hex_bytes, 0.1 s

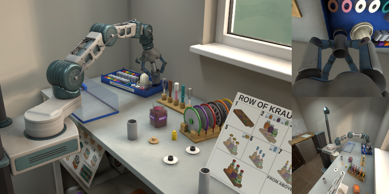R 47 595 1760, 24 94 25, -7 -24 97, 46, tips 0 -33 157, 34 0 157, 0 32 157, -32 0 157. Base. Camera 701, 0 39 92, 100 1 0

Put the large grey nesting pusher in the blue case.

7F87FB8087F5802803CDB800800800800800800800800800800800800800800800
